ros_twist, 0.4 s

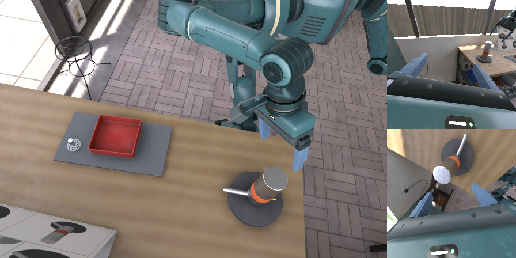R 483 -380 1032, 32 16 -93, -93 -12 -34, 94. L 423 183 1065, 72 -69 -7, -69 -69 -22, 110. Base. Camera 636 -658 1504, -46 21 -86, 32 95 6

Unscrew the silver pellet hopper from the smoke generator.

right_twist: {linear: {x: 0.105, y: -0.021, z: -0.032}, angular: {x: -0.09, y: 0.70, z: -1.27}}
right_gripper: {position: 0.088}
left_twist: {linear: {x: 0.000, y: 0.000, z: 0.000}, angular: {x: 0.00, y: 0.00, z: 0.00}}
left_gripper: {position: 0.110}
cmd_vel: {linear: {x: 0.000, y: 0.000}, angular: {z: 0.000}}
